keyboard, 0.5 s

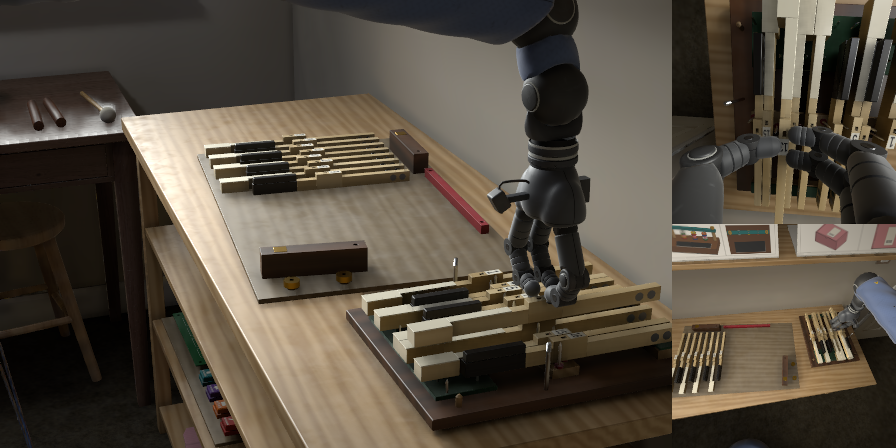R 262 613 1281, 3 100 -2, -31 3 95, 6, tips 0 -15 159, 15 13 160, -15 13 161. Base. Camera 714, 0 37 93, 100 1 0

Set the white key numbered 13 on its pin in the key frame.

> f13 x6
